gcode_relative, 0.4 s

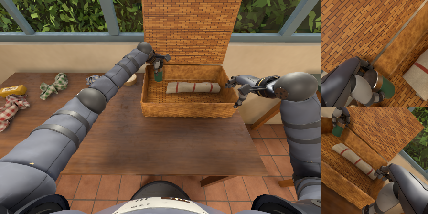R 486 -305 203, 18 1 -98, 98 8 18, 85, tips 15 -3 124, 21 97 125, 4 97 125, -13 97 121, -28 97 106. L 765 11 133, 13 -5 -99, -93 34 -14, 48, tips 16 -14 125, 21 -76 126, 4 -76 125, -13 -70 122, -27 -72 109. Base. Head 0 52. Camera 126 0 583, 62 0 -79, 0 -100 0

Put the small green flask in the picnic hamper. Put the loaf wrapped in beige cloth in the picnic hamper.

T2 G91 G1 X0.1 Y-0.3 Z-9.2 A0.0 B0.0 C0.0 S32.9
